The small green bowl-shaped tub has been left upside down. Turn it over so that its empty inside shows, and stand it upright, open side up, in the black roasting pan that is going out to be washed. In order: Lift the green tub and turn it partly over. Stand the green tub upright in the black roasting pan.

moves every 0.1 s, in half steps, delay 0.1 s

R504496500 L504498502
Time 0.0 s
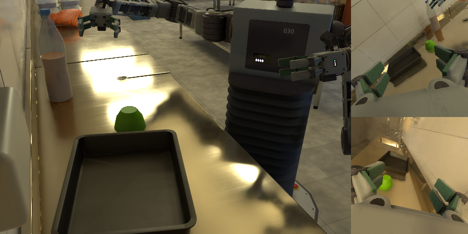C530 R433583553505524403400494494112e506590672 L576588464402518502508530595112e663667497

R512500488504502500500
R528508468512504498500
R543516448518508496500
R553522433524510496500
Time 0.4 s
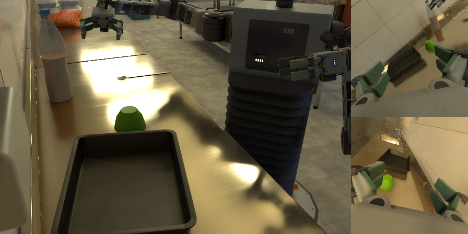C530 R438586546502531405400496497112e506584672 L576588464402518502508530595112e663667497

R557528427528510494500e480440484 L502498500
R555532429528510494500e468458478
R551532435526510494500e458468470
R547532438528510494500e448476463 L502496502
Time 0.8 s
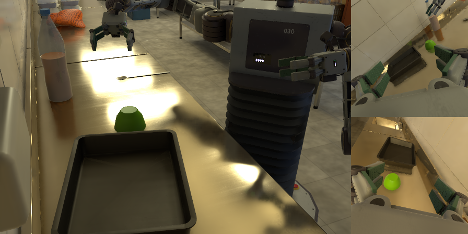C530 R450594528496553416400500505112e499573667 L576588464402518502508530595112e663667497

R545534440528510494500e438486455
R541540440528512494500e429496443
R537544442530512494500e425492433
R531546448532512494500e425492425
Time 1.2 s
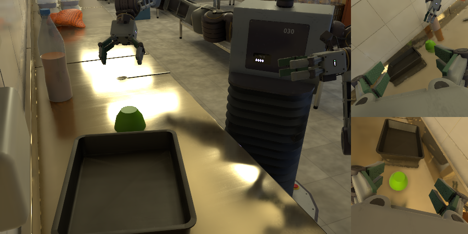C530 R457603517492569428401502513112e485571655 L576588464402518502508530595112e663667497

R526546454530512494500e425510419
R522546458528512494500e427530417
R518546464528512494500
R514548470528510494500
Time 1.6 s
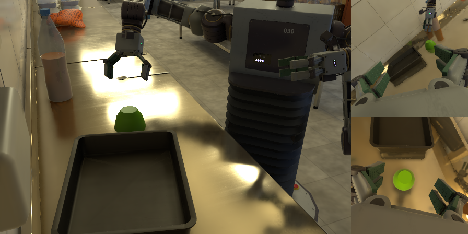C530 R461614507489584447403502523112e469576637 L576588464402518502508530595112e663667497

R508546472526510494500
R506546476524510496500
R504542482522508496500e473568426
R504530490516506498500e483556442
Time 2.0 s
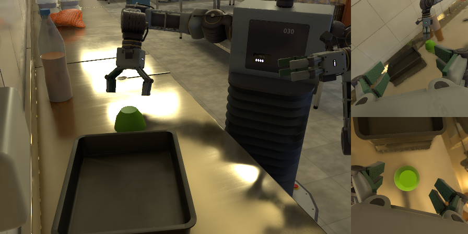C530 R462624501490593464405501531112e460590620 L576588464402518502508530595112e662667497

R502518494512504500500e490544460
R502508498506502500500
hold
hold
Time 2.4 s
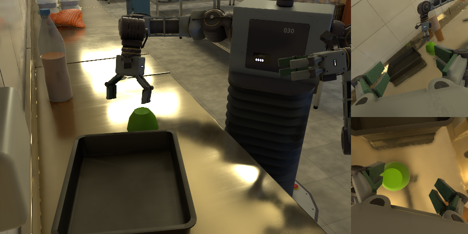C530 R462628500489595469405500533112e459595616 L576588464402518502508530595112e663667497

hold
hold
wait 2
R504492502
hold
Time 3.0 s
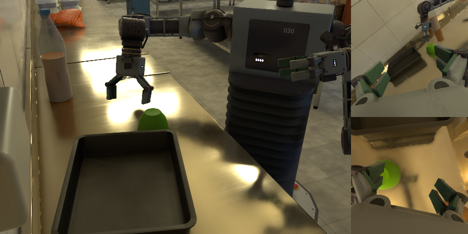C530 R462627500489595469405500532112e459595616 L576588464402518502508530595112e663667497

hold
R508496500
R528494498
R552492495500498500500
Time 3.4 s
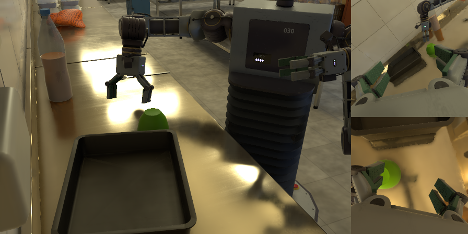C530 R463627500489595469405500533112e459595615 L576588464402518502508530595112e663667497

R570494493502498500500
R576502491502498500500
R564530493
R546554496502498498500
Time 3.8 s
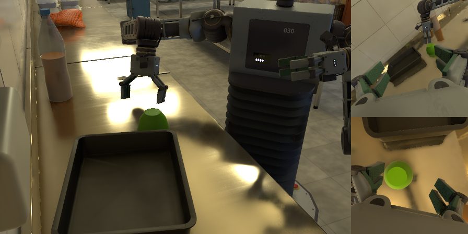C530 R479629498490595470405499531112e458601609 L576588463402518502508530595112e663667497

R526558498
R510550500
R502544502
R502538502
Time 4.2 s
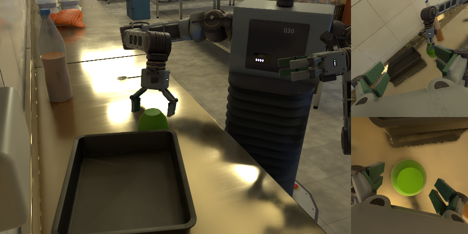C530 R482642498491595471405500530112e459603609 L576588464402518502508530595112e663667497

R502528502
R502520502
R502508502
hold
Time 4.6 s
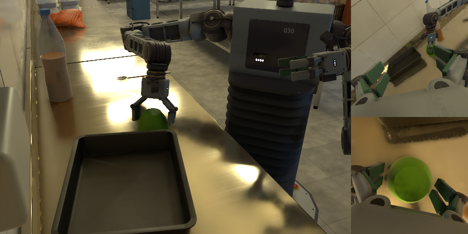C530 R482647498491595471405500530112e459604610 L576588464402518502508530595112e663667497

hold
R502496500500500500460
R502496500500500500460
R502496502500500500460
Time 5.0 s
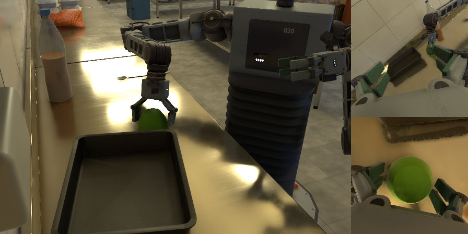C530 R482647498491595471405500530109e459604610 L576588464402518502508530595112e663667497

R502496502500500500460
R502498502500500502490
R502498500500500502490
R502498500500500500490
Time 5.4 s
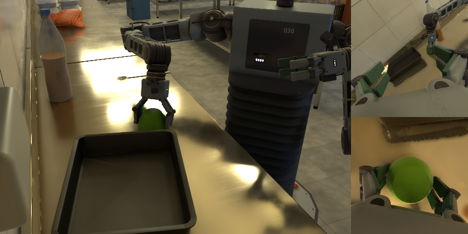C530 R482647498490595471405500530098e459604610 L576588464402518502508530595112e663667497

hold
hold
hold
hold
R504468500498502498500 L496496506502500500494
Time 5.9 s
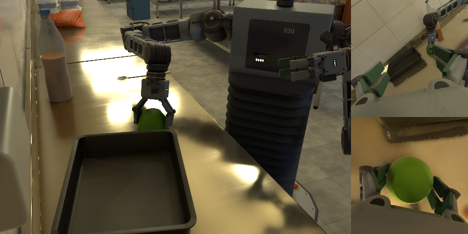C530 R482647498491595471405500530098e459604610 L576588464402518502508530595112e663667497

R506438500496502492500 L490494510502502502489
R508428498492502480500 L484494514504504502500
R512434496488504470500 L482494516504504500493
R514438494486506466500 L480494516504502500500
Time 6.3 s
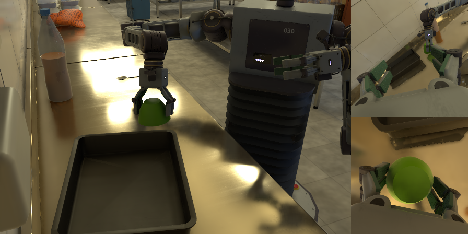C530 R483634497503594465407515532098e459599613 L572587466402517505510527596096e661666496

R516440492484506466500 L480494516506502502495
R516444492484504466500 L480494516506504502500e478502496
R520444490484504464500 L480492516504504502495e476500494
R522448488486506464500 L480492514506504502500e480498496
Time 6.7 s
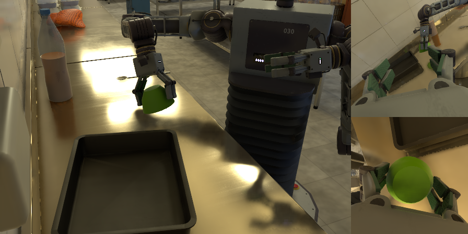C530 R487622495526585455416543532098e460593619 L567587469402516508512523597086e657667496

R522450488486506466500 L480494516506504500495e484496498
R524452488484504466500 L480494516506504500500
R524454488484504466500 L480494516506504502496
R524456488484506466500 L480494514506504502500
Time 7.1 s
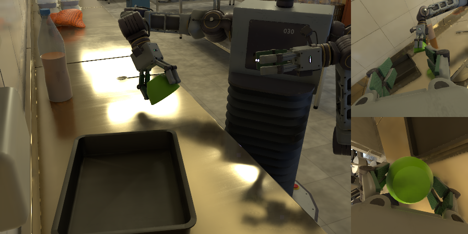C530 R492612492545571445431566530098e461587623 L562586472402515512514519597076e653666495

R526460488486506464500 L478494514506504502495
R528462486486504464500 L478494514506504502500
R528462486484504466500 L480496514506504502495
R528466486484506466500 L480496514506504502500
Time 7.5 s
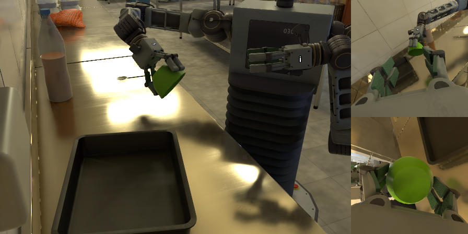C530 R498604489559550437453585524098e462584625 L556585475402513515517514597066e650666495

R530466486484506466500 L480494516506504502495e476498504
R530468486486504466500 L478494516508504502500e476498506
R528470486486504466500 L478494514508504502495e478498504
R528472484484506466500 L478496512506506500500e480498504
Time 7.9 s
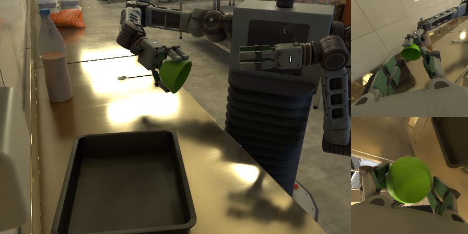C530 R504597485567526430478596515098e463584626 L550585478403511519520509598056e645665497

R528476486484506466500 L480496512508506502496e482498504
R528476488486506466500 L480496514508504502500e484498506
R526478486486506466500 L480498512508504502495e482500506
R526478486486504466500 L482496510508506502500e482498506
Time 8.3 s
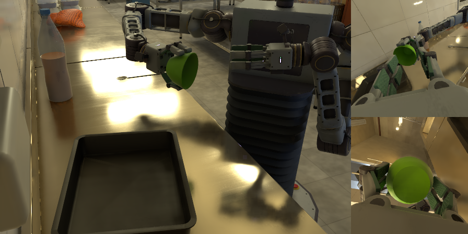C530 R510592482567497426508600503098e462587625 L544584481403508525525502597046e641665498

R526480488486504468500 L482498510508506502500
R522482490488504472500 L486498508
R516488494490504476500 L490498506504502500500
R512490496494504484500 L494496504
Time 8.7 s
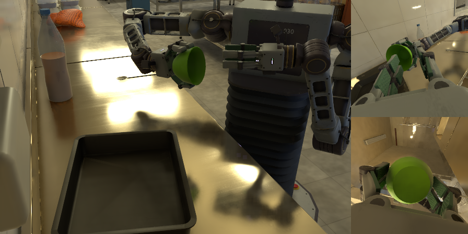C530 R513589479563479425527596495098e461592621 L541585482404507527527499596046e639665499

R508492498496502490500 L496496504
R506494500
L502498502
R504498502500500500500
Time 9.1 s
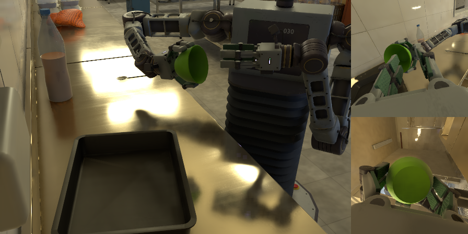C530 R514589479561474425531595493098e460594620 L540585482404507527527498596046e638665499

hold
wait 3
L504496502
L506494502
hold
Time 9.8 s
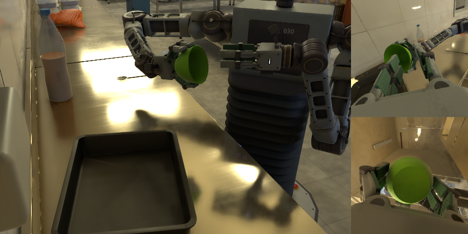C530 R514589479561474425532595493098e460594620 L540584482404507527527498596046e638665498

hold
hold
L476506506500500502500
L448512511502502504500
L436512515e468498518
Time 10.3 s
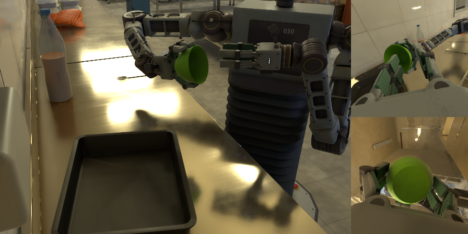C530 R514589479561474425531595493098e460594620 L536586483404506528528498596046e636665500

L440508517500500502500e466496516
L454502516
L472500512
L488496506
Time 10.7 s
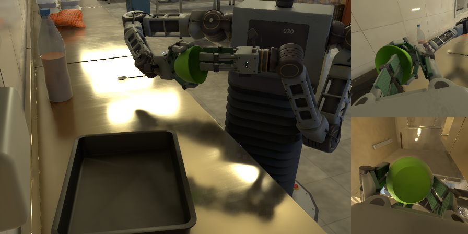C530 R514589479561474425532595493098e460594620 L524588486404505528528498596046e631664502

hold
hold
L504498500500500500460
L504498500500500500460
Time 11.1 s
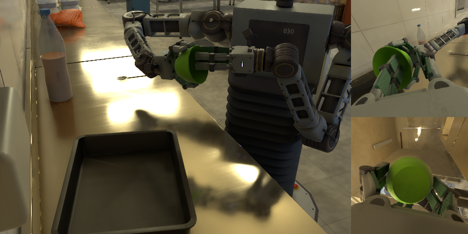C530 R514589479561474425532595493098e460594620 L523588486404505528528498596046e630664502

L504498502500500502460
L502496502500500502462
R502496500
L504494506
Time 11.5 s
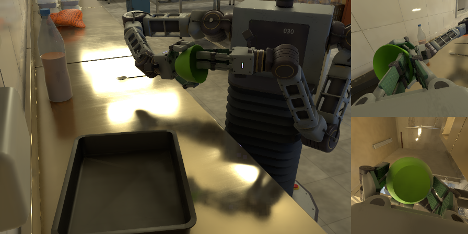C530 R514588479561474425531595492097e460594620 L523588486404504528528497596011e631664502

hold
hold
R502500500502502500514
hold
hold
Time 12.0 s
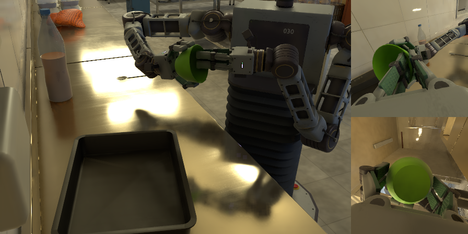C530 R514589479561473425531595492102e460594620 L523588486404504528528497596011e631664502

R502496502
R490500512
R466510530
R448518547 L494500494498500496500
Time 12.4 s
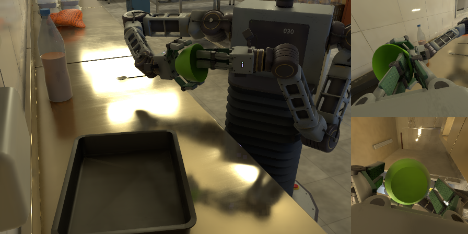C530 R510590482560474425531595493112e461589623 L523588486404504528528498596011e631664502

R441522561e522442544 L478504484494498490500
R447524571 L460512470490498482500
R457522578 L442520457486496474500e465446446
R471516574 L438520451484496470500e463434444
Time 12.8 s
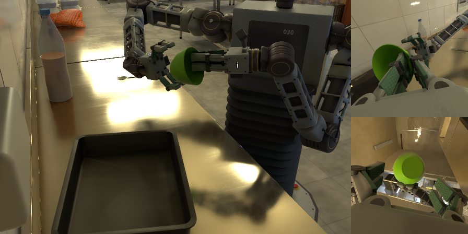C530 R499595495560474424531595493112e468574634 L516590481405516527527500596011e625657493

R485512560 L440522453482496468500e463432444
R496506540 L444526455482494468500e463432450
L446526457482494468500e464430456
R504498504 L452526460482494468500e464430464
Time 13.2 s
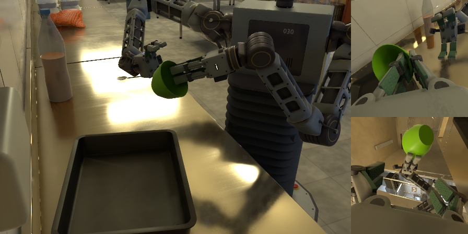C530 R496597505560474424531595493112e472566638 L502596470411541521526506596011e617641482

L456528464480494468500
L460528468480494468500
L464526472482496470500
L468528474482496470500
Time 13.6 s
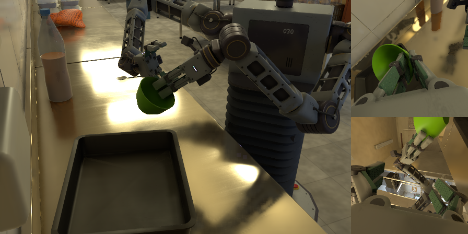C530 R496598505560474425532595493112e472566638 L491603462424564511525512596011e610626476

L472530478482496468500e470424486
L476530478480494468500e472422490
R502496502 L482530480480494470500e466426500
L486530484482496470500e466428508
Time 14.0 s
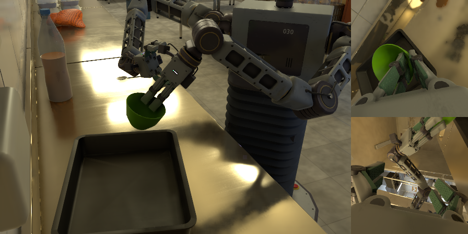C530 R496598505560474425532595493112e472566638 L485610457442582500526519595011e603610474

L490532488482496468500e464424514
L496528490482496470500e468434520
L500522492486496476500e470448524
L502518496490498484500
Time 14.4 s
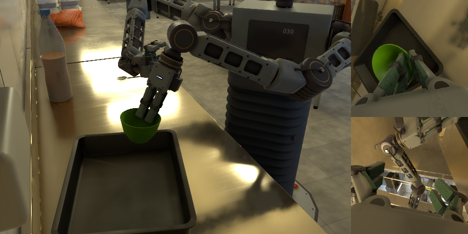C530 R495598506560474425532595493112e472566638 L482618454463592488528524593011e597596477

L502516500
L502510500498500498500
L504504500
hold
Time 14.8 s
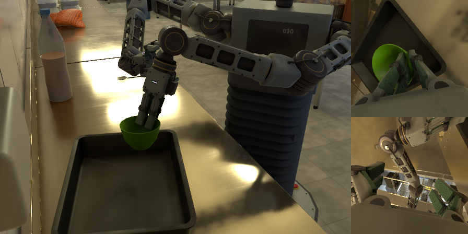C530 R496598506561474425531595493112e472566638 L482621453468594484529525592011e595596479

hold
hold
hold
L510530490502500500500
L514562482504500502500
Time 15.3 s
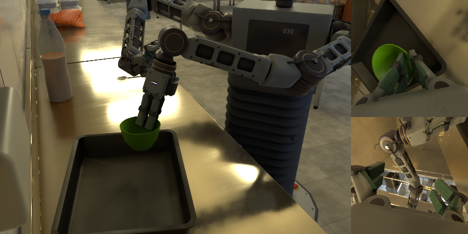C530 R496598506560474425531595493112e472566638 L482622453468594485530525592011e596597478

L514568482506500502500
L510554490
L506538498
L504524502
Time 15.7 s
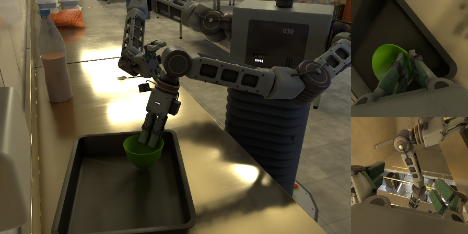C530 R496598505561474425531595493112e472566638 L484637450468594487529522593011e599604476

hold
hold
L504500500
hold
L504500500500500500525
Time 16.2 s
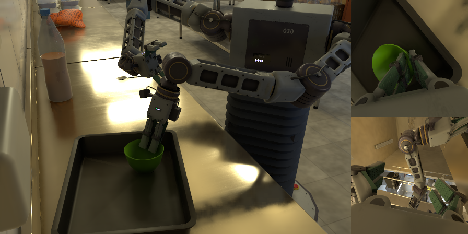C530 R496598506561474425531595493112e472566638 L484638450467594487529523593011e599605476

hold
hold
hold
L504492504
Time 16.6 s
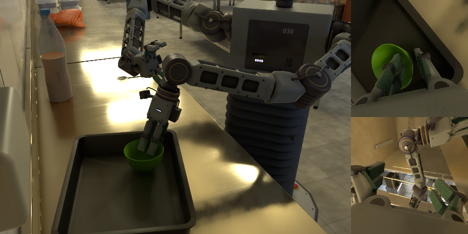C530 R496598505561474425532595493112e472566638 L484639450468594487529523593036e599605476

L508468506
L516442506
L524424510e504480492
L532418514e508482490
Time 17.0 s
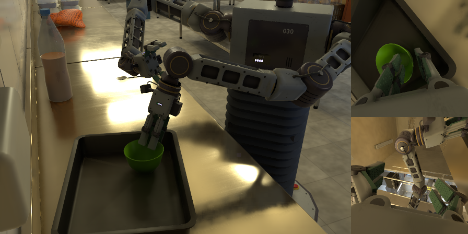C530 R496598506561474425532595493112e472566638 L486631451467594487529523593036e601602474

L542420520
L550428525
L552446523502498500500
L546464520
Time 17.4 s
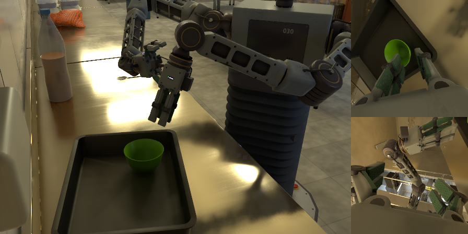C530 R496598506561474425531595493112e472566638 L495615455467593487529524593036e607601469

L528482512
L510494506
hold
hold
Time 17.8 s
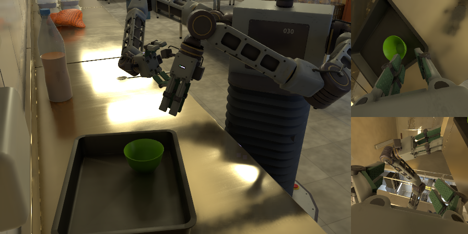C530 R496598506561474425531595493112e472566638 L499612458467594487529523593036e608601468

hold
hold
hold
hold
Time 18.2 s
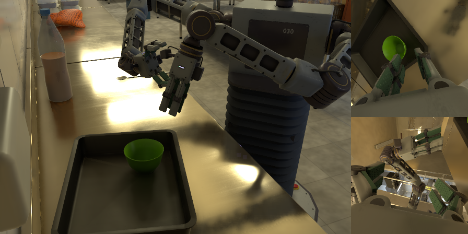C530 R496598506561474425531595493112e472566638 L499612458468594487529523593036e608601468

hold
hold
hold
hold
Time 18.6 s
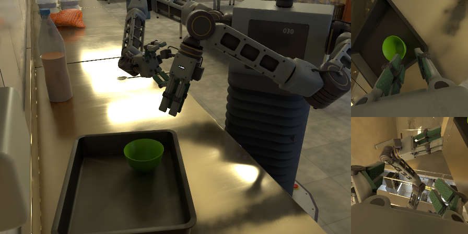C530 R496598506561474425532595493112e472566638 L499612458468594487529523593036e608601468

done
